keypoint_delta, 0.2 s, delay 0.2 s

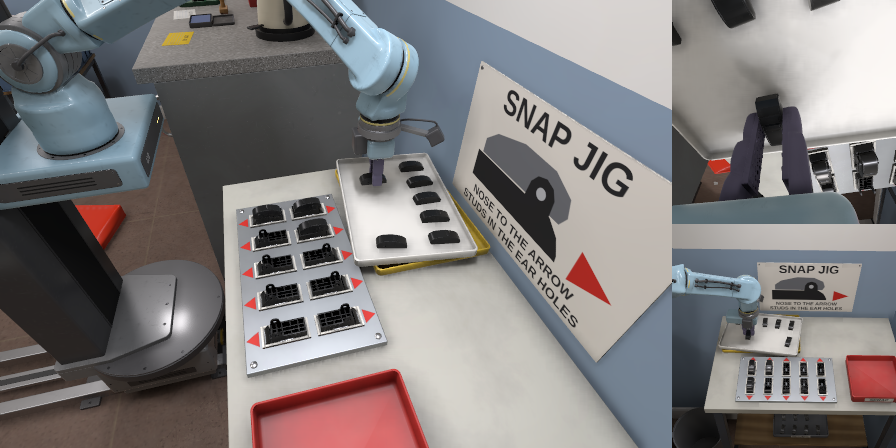R 65 386 544, 1 100 -1, 12 -1 -99, 16. Camera 442, -1 68 74, 100 2 0

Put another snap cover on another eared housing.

R485492474492501470511500512
